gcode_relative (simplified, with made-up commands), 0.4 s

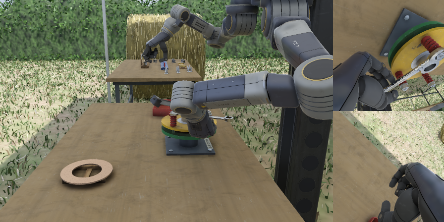R 429 -272 272, 0 0 -100, 98 18 0, 17, tips 17 24 107, 17 70 108, 6 43 74, -10 40 66, -21 39 59. L 269 120 145, -46 -89 0, 0 0 100, 12, tips 15 -28 124, 21 -56 126, 3 -54 124, -10 -37 59, -21 -37 54. Base. Camera 412 994 424, -2 -96 -28, -100 2 -1

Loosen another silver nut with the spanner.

T1 G91 G1 X0.0 Y0.0 Z0.0 A0.0 B0.0 C0.0 S17.3
T2 G91 G1 X-0.3 Y-3.0 Z0.1 A0.0 B0.0 C1.0 S13.7
T2 M100 (index) 0.3 1.7 -0.7
T2 M100 (middle) 1.5 -3.4 3.6
